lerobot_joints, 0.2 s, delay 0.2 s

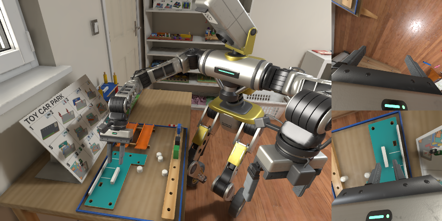R joints 71 28 -68 68 -112 69 2, 629 -138 73, 37 25 -89, 56 -83 0, 32. L joints 109 46 -97 66 99 -101 69, 531 348 240, 0 0 -100, -75 66 0, 110. Torso joints 288. Base. Camera 901 355 613, -64 -57 -51, -67 74 2
{"right_j1.pos": 70.8, "right_j2.pos": 28.0, "right_j3.pos": -67.9, "right_j4.pos": 68.5, "right_j5.pos": -111.5, "right_j6.pos": 68.7, "right_j7.pos": 2.1, "right_grip.pos": 30, "left_j1.pos": 108.7, "left_j2.pos": 46.5, "left_j3.pos": -97.1, "left_j4.pos": 66.0, "left_j5.pos": 99.3, "left_j6.pos": -101.0, "left_j7.pos": 68.6, "left_grip.pos": 100, "t1.pos": 288.4, "forward.pos": 0.0, "left.pos": 0.0, "turn_left.pos": 0.0}

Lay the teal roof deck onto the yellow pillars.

{"right_j1.pos": 71.3, "right_j2.pos": 24.7, "right_j3.pos": -68.2, "right_j4.pos": 64.3, "right_j5.pos": -112.0, "right_j6.pos": 67.6, "right_j7.pos": 1.3, "right_grip.pos": 30, "left_j1.pos": 108.7, "left_j2.pos": 46.5, "left_j3.pos": -97.1, "left_j4.pos": 66.0, "left_j5.pos": 99.3, "left_j6.pos": -101.0, "left_j7.pos": 68.6, "left_grip.pos": 100, "t1.pos": 288.4, "forward.pos": 0.0, "left.pos": 0.0, "turn_left.pos": 0.0}
